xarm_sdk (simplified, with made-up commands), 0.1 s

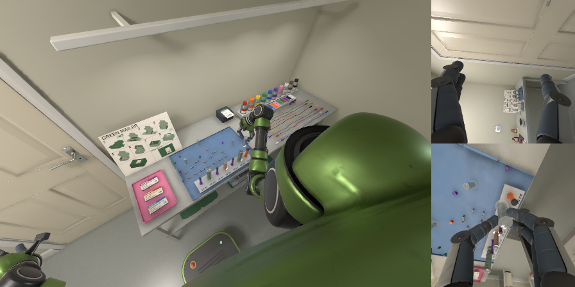R 490 -523 206, -4 -3 -100, -91 -42 5, 11, tips 0 -14 144, 12 14 146, -12 14 146. L 467 482 389, 83 56 0, 0 0 -100, 126, tips 0 75 145, 12 -74 147, -12 -74 147. Base. Head -33 52. Camera 96 -43 899, 52 -34 -78, -55 -84 0
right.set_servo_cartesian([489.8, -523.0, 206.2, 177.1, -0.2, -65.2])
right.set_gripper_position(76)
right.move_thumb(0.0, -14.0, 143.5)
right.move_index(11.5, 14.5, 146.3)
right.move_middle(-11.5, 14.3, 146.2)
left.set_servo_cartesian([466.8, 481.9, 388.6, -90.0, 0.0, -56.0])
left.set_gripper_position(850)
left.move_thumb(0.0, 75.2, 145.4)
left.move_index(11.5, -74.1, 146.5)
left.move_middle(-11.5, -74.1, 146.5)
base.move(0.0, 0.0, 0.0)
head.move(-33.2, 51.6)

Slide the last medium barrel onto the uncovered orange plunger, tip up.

right.set_servo_cartesian([459.3, -536.9, 202.3, 176.3, -0.2, -64.8])
right.set_gripper_position(4)
right.move_thumb(0.0, 12.3, 129.0)
right.move_index(11.5, -7.6, 135.5)
right.move_middle(-11.5, -8.7, 135.2)
left.set_servo_cartesian([467.0, 482.2, 388.4, -90.1, -0.1, -56.0])
base.move(0.0, -0.1, 0.0)
